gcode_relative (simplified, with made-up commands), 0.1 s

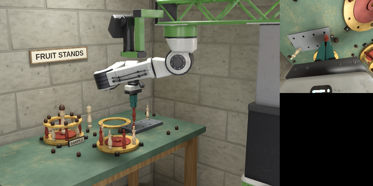R 785 -173 171, 0 0 -100, 0 100 0, 6. Base. Camera -462 1088 625, 67 -71 -21, -73 -69 -1

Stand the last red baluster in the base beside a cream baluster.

G91 G1 X0.0 Y23.0 Z-0.8 A0.0 B0.0 C0.0 S0.2
